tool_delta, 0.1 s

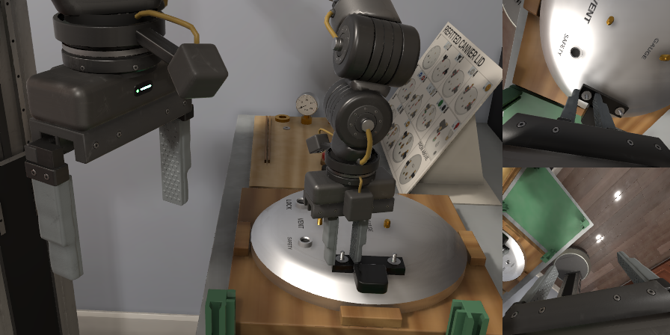R -89 232 393, 0 100 0, -50 0 -86, 110. L 135 469 714, 0 100 0, 98 0 21, 27. Base. Camera 567, 1 43 90, 100 -2 0

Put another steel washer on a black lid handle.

R500500500 L501500488500500500500 B500500500
